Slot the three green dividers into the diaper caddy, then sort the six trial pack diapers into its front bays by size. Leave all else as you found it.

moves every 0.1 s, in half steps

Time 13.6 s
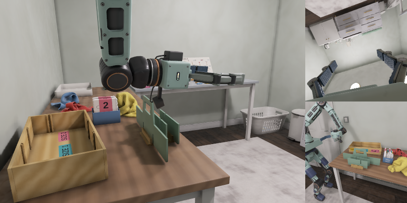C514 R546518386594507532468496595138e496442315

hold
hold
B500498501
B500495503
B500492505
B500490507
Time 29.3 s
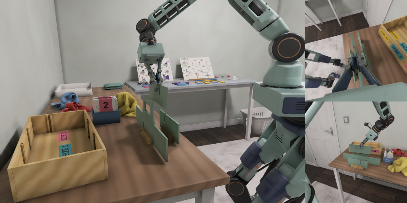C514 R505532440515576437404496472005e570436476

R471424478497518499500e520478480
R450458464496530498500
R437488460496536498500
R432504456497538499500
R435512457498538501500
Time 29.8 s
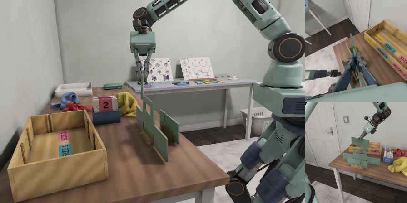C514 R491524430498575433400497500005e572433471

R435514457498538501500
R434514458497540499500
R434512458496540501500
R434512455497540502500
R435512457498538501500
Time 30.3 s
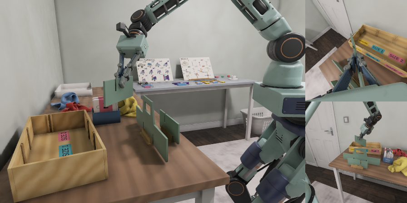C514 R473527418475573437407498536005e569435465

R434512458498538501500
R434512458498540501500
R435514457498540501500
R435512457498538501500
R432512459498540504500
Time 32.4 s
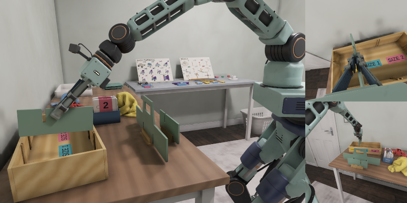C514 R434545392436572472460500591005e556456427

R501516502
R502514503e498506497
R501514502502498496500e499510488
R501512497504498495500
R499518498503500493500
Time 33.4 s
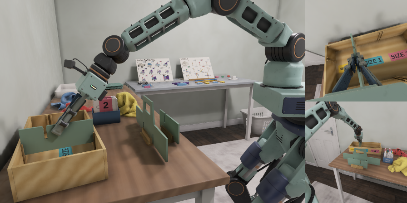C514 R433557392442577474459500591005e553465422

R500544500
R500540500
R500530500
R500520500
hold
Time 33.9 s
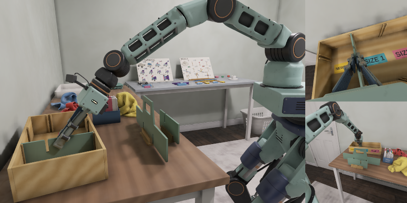C514 R433567392441577474459500591005e550470424

hold
R500506500500500500516
hold
R500502500
hold
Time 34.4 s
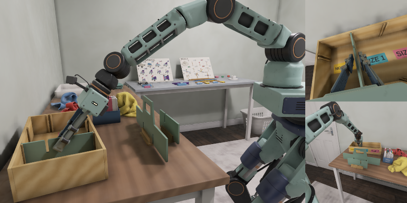C514 R433567392441577474459500591022e550470424

R500494500
R500474500
R500446500
R503420501500502500500
R507408503500504500500
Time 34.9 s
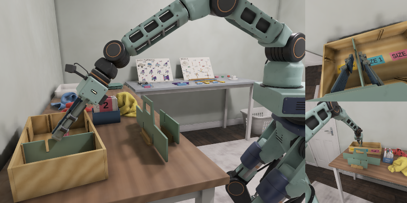C514 R433557392441576474459500591022e553464423

R517402511500510500500
R528408517502516499500e554442469
R544432523502526499500e564446455
R555458528500534500500e570452449
R562480536500538500500e569464445
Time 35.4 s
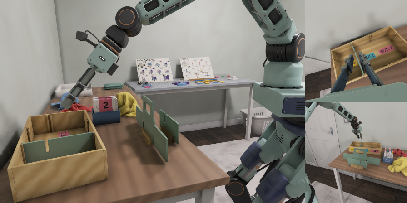C514 R443536397437576485477500597022e568449415

R563494537500538500500e566480440
R563502537500538500500
R562504536502540499500
R562504536502540499500
R564504535502538499500
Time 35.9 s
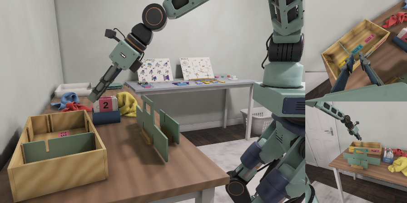C514 R460535407436576508513500599022e585446399

R566502538500540500500
R563502537502540499500
R564502535502538499500
R564502535503538501500
R563502537503540501500
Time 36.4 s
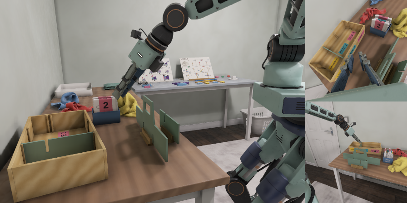C514 R477535417442576530546500589022e600454384

R565502536502540499500
R565502536502538499500e535548462
R565502536502538499500
R564504535502538499500
R563504537502540499500
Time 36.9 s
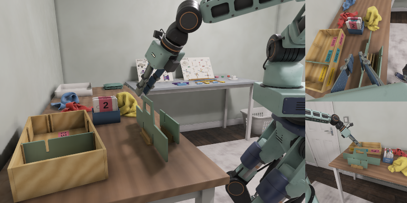C514 R495535427456576548575500567022e610465375

R563502537502540499500
R564502535502538499500
R563500533500536500500
R558500533500534500500
R547500527502528499500
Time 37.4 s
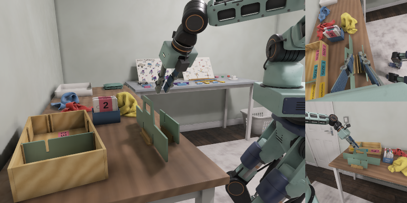C514 R512535437475576561593501537022e613472372

R530502516501518497500
R514502507501510497500
R505500504
R500500500500500500500
hold
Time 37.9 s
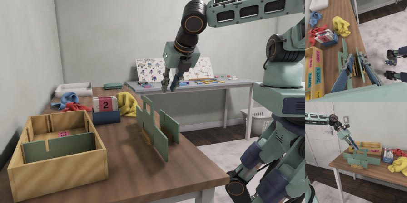C514 R516535439482576563596500529022e613473372

hold
R498526501e494520494
R499552503
R499574503
R501584502
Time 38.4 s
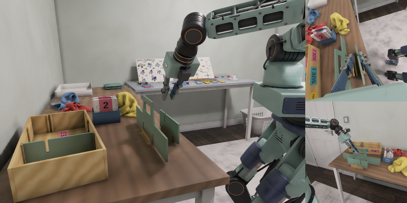C514 R516545439482576563596500529022e612478370

R499578503
R499564503
R500550500
R502542499
R500538500e495528496
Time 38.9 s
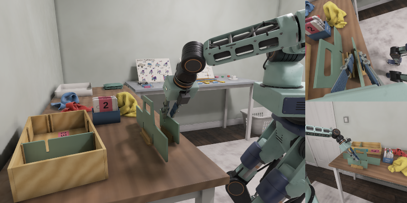C514 R516562440481575563596499529022e609486369

R500532500e498522497
R500520500
R500506500
hold
hold
R500500500500500500478
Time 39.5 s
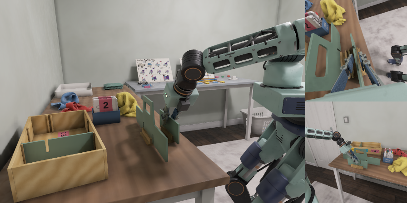C514 R516566440481576563596500529022e609489368

hold
hold
hold
hold
hold
hold
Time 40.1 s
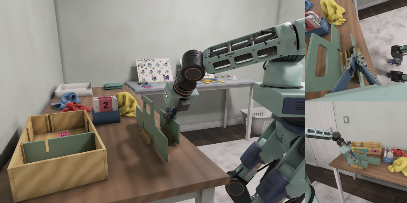C514 R516566440481576563596500529006e609489368

hold
R500488500
R500466500
R500442500
R500424500
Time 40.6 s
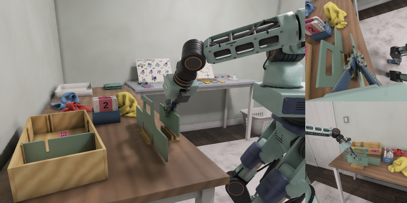C514 R516557440481576563596500529005e610485369

R501408502
R501396502e514460507
R498392501e513462508
R497394499
R481408496503492501500
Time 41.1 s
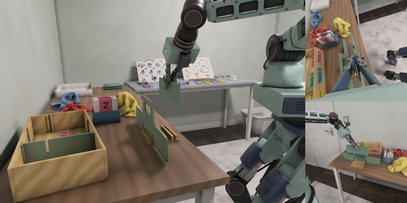C514 R515529440481576562595500530005e613472372

R455436494503478501500
R436468490503468501500
R428494490503464501500
R427506488502462503500
R425510488502460503500
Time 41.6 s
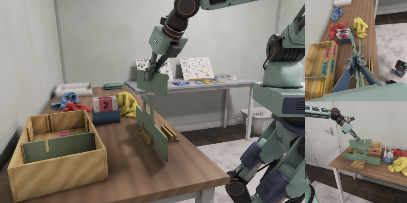C514 R500524437464575556584499554005e609463376

R426510486501462502500
R426512486499462503500
R426510486499462503500e466466532
R427510488499462503500e462462537
R427512488499462503500
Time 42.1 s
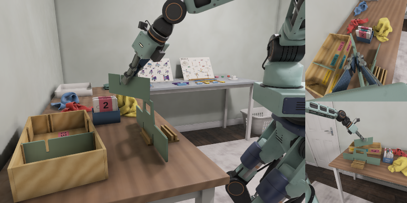C514 R478527434445573539557499582005e600455384

R426510486501460502500
R428510485501460502500
R428510485499462503500
R426510486499462503500
R426508486499460503500
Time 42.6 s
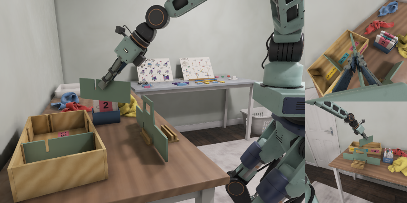C514 R458530430434572519525498597005e585444401

R429508487498460501500
R428508485498462501500
R428508485499462503500
R428508485498460504500
R426508486498460504500
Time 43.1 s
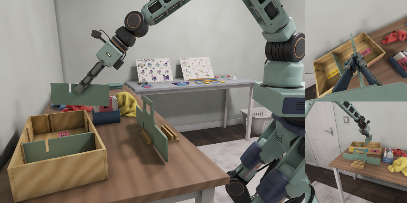C514 R438533426430572494490499599005e567442428

R427508488497462502500e436540588
R431514486498464501500e439556574
R433524486499464503500e439568567
R447534492498470504500e446568553
R470540494497482502500e465552535
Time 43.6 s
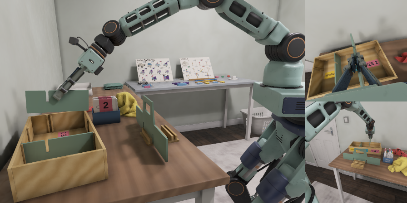C514 R421539423435571473460499592005e551457446

R488532496
R498516497
hold
hold
hold
R499510498
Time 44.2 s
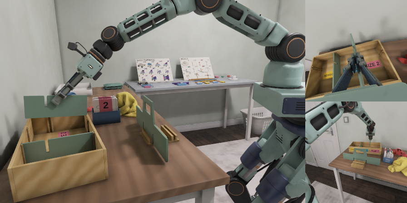C514 R421542423435570471459500591005e548461448

R499520498501500497500
R499522498
R499518498
R503516501
R504514502501500497500
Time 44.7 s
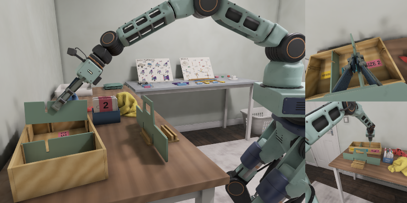C514 R421547423436571471459500591005e547463448

R501512502502500496500
R499514498503500493500
R499520498503500493500
R499524498501500494500
R497530499501502494500
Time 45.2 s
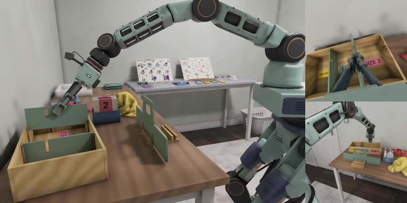C514 R420551423439575473459500591005e545468446

R496534498504502495500
R499540498
R499544498500500500500
R500544500
R500540500
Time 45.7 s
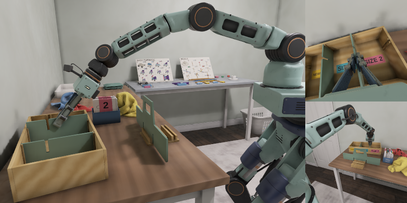C514 R420561422441577474459500591005e543476445

R500528500
R500522500
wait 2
R500504500
hold
R500504500500500500520
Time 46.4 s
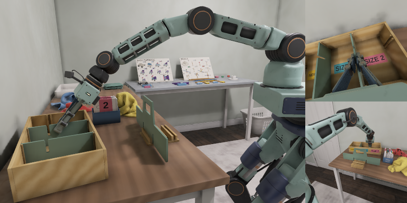C514 R420567422441576474460500591005e542478445

hold
hold
hold
hold
hold
R500496500
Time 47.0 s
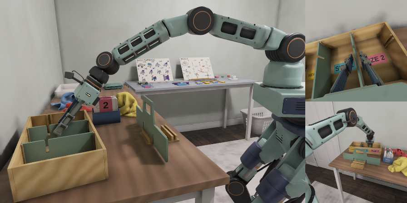C514 R420567422441576474460500591026e542478445

R500472500
R500444500
R503418501
R508408502501496497500
R520402501501488497500
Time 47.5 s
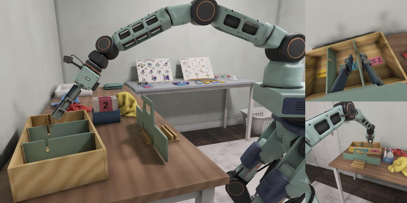C514 R420554422441576474459500591026e545469445

R533408507500482500500
R550432510500474500500
R563460511499466498500e528444546
R570482511499460498500
R572496510500460500500
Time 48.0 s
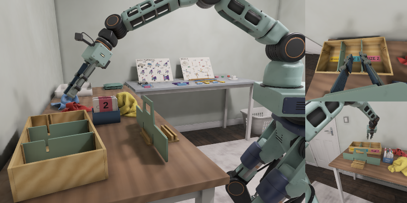C514 R434535425450576459436500577026e553453456

R570502511500460500500
R570502511501460497500
R570502511501462497500
R572502510499460498500
R571502513499460498500
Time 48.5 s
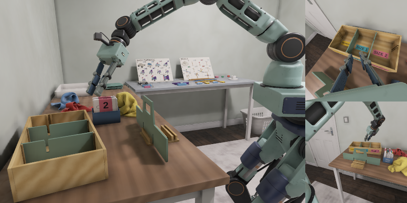C514 R454535428468576444413500549026e557447468

R569504514501462497500
R573504512501460497500
R572500510499460498500
R569502514500462500500
R571502513502462499500e506496508
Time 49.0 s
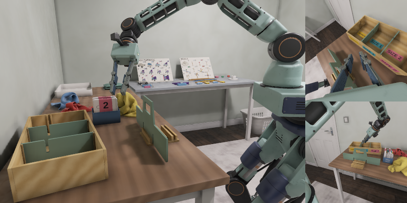C514 R471535431488576437402500519026e561445475

R571502513501460497500e503498505
R570502511501460497500
R568502512501462497500
R563500511500466500500
R549500508500472500500
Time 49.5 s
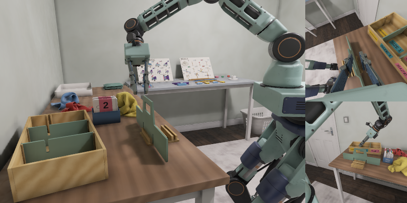C514 R490535434511577437401500483026e563443476

R533500507501480497500
R517502503501490497500
hold
R500500500
hold
R499502498
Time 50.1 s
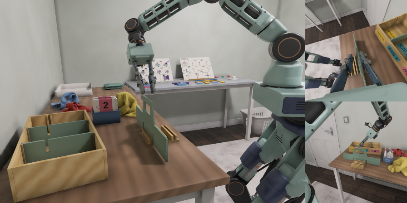C514 R496535436519577438404501471026e563443477

R500516493
R501530487
R501538490
R501540497
R500540500
